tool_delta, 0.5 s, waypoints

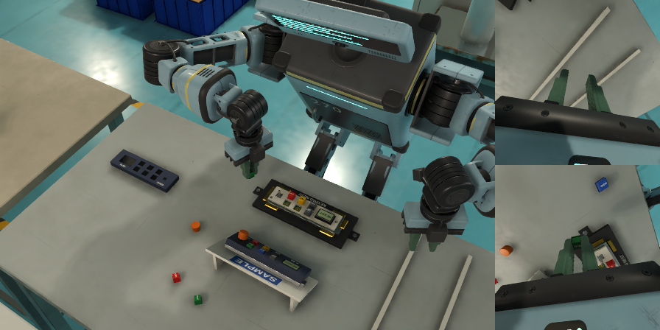R -22 963 836, 0 100 0, 81 0 58, 13. L 341 915 580, 1 100 1, 100 -1 -6, 30. Base. Camera 1042, -2 75 66, 100 3 0

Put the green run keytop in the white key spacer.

R416532495501500615495 L499499499500500500500 B501500500
